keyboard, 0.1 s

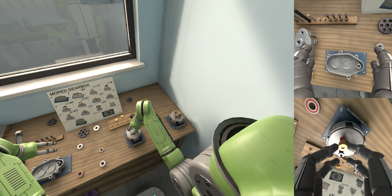R -80 656 367, -27 95 14, -47 0 -88, 17, tips 19 -16 147, 18 17 147, -18 15 147, -18 -16 146. L -554 596 197, -29 91 30, 89 15 43, 126, tips 18 74 147, 18 -74 147, -18 -74 147, -18 74 147. Base. Camera 762, 0 72 70, 100 0 0

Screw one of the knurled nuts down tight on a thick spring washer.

R> d2 w2 e12 x17 thumb 0 8 -4 index 0 -12 -6 middle 0 -12 -6 ring 0 12 -6
